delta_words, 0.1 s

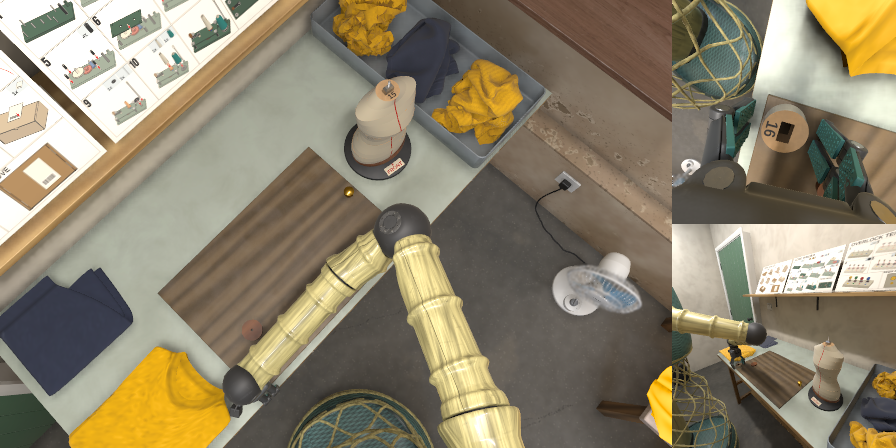R -210 1426 -40, 0 100 1, -73 -1 68, 80. Base. Camera 1452, -1 97 26, 100 1 0

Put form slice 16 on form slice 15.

R left 1 tipaway 0 close 40 B500500500
